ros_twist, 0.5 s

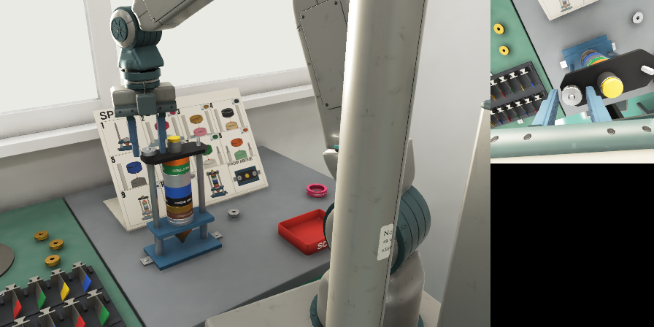R 460 211 252, 0 0 -100, -11 -99 0, 39. Camera -319 378 541, 83 -40 -39, -44 -90 -1

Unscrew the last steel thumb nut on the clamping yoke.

twist: {linear: {x: 0.000, y: 0.000, z: 0.000}, angular: {x: 0.01, y: 0.00, z: -2.06}}
gripper: {position: 0.039}
